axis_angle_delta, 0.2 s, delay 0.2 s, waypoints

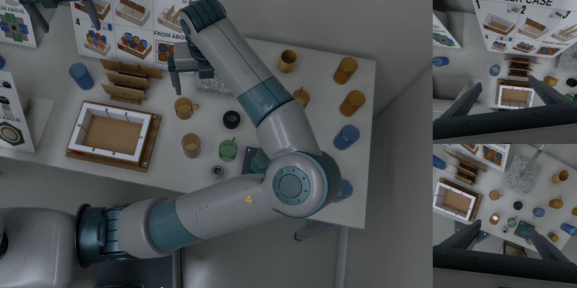R 416 -433 331, 0 0 -100, 0 -100 0, 128. L 634 -79 312, 0 0 -100, 0 -100 0, 128. Base. Camera -13 -424 1150, 32 -3 -95, -6 -100 1

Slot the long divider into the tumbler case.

right position: -0.1 -0.5 -0.1; rotation: 0.86 -0.51 -0.04 0.3
left position: -0.2 -0.5 0.0; rotation: 0.87 -0.48 -0.08 0.2
base: -1.7 -7.7 -0.1
